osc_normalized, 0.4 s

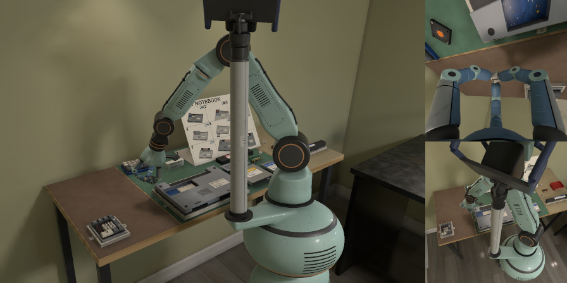R 258 438 938, 17 26 -95, -88 48 -3, 16, tips 0 -18 133, 12 7 132, -15 8 133. Base. Camera -958 622 1617, 86 -32 -39, -33 -94 3

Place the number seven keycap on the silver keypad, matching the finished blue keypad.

[-0.368, 0.450, -0.023, -0.008, 0.096, -0.111, 0.98, 0.000, 0.000, 0.000, 0.009, 0.008, 0.008, 0.000, 0.000, 0.000, 0.000, 0.000, 0.000]
